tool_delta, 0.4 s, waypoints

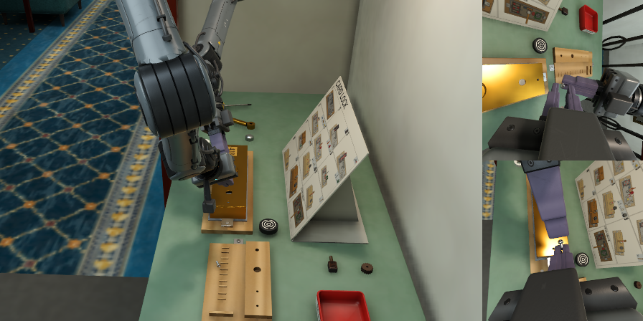R -19 701 997, 30 70 64, 93 -38 -2, 2. L -29 671 1040, 27 71 -65, -26 -60 -76, 16. Base. Camera 849, 1 54 84, 100 -2 0

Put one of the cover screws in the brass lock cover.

R500500500500500500498 L498500521 B500500500
